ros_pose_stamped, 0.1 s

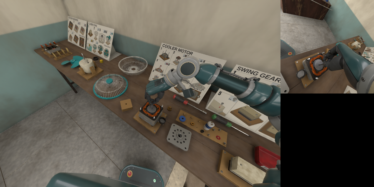R 415 11 174, 0 1 -100, -18 98 1, 0, tips 17 40 124, 24 52 125, 5 46 119, -10 42 59, -21 41 53. Base. Camera 126 13 568, 64 13 -76, 20 -98 0
pose: {position: {x: 0.4153, y: 0.0105, z: 0.1742}, orientation: {x: -0.092, y: 0.996, z: 0.007, w: 0.002}}
gripper: {position: 0.0000}
thumb: {thumb_x: 0.0166, thumb_y: 0.0400, thumb_z: 0.1237}
index: {index_x: 0.0235, index_y: 0.0516, index_z: 0.1248}
middle: {middle_x: 0.0055, middle_y: 0.0464, middle_z: 0.1191}
ring: {ring_x: -0.0103, ring_y: 0.0416, ring_z: 0.0588}
little: {little_x: -0.0213, little_y: 0.0406, little_z: 0.0533}
base: {forward: 0.0000, left: 0.0000, turn_left: 0.000}

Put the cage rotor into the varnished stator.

pose: {position: {x: 0.4149, y: 0.0087, z: 0.1605}, orientation: {x: -0.092, y: 0.996, z: 0.004, w: -0.002}}
thumb: {thumb_x: 0.0162, thumb_y: 0.0461, thumb_z: 0.1217}
index: {index_x: 0.0230, index_y: 0.0501, index_z: 0.1242}
middle: {middle_x: 0.0055, middle_y: 0.0498, middle_z: 0.1235}
ring: {ring_x: -0.0103, ring_y: 0.0425, ring_z: 0.0578}
little: {little_x: -0.0209, little_y: 0.0406, little_z: 0.0534}
base: {forward: 0.0000, left: -0.0002, turn_left: 0.000}
